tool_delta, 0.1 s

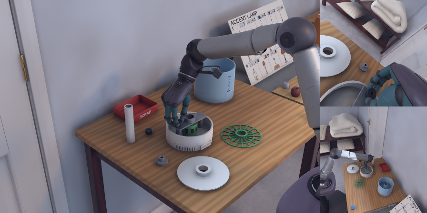R 43 770 1186, 0 100 1, -69 1 -73, 16, tips 15 30 124, 23 61 125, 6 62 125, -10 43 56, -22 42 51. Base. Camera 867, -1 52 86, 100 2 0

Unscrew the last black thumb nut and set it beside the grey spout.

R499499500499500423485t500521493i499492497m500491496r500500500l500500500 B500500500
